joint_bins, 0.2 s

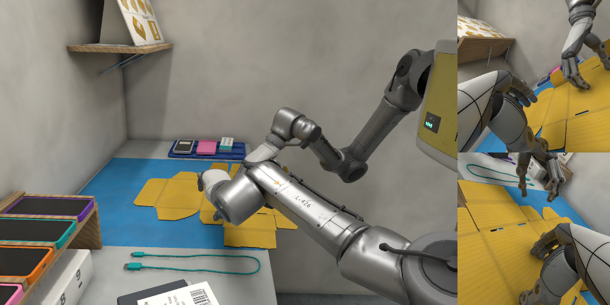R joints 13 21 -23 128 21 -91 13, 536 -162 868, 1 1 -100, 89 46 1, 66, tips 12 9 134, 25 92 135, 7 93 135, -11 93 131. L joints 46 40 -53 100 88 -27 -29, 658 -11 912, 17 -52 -83, -27 79 -55, 66, tips 12 -10 134, 25 -92 136, 7 -92 135, -11 -93 131. Torso joints 745. Base. Camera 633 731 1316, -1 -94 -34, -100 0 3

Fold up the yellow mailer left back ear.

117 128 123 133 110 148 123 163 128 128 128 128 128 128 128 128 128 128 128 128 122 119 143 106 168 121 77 162 128 128 128 128 128 128 128 128 128 128 128 128 128 128 128 128
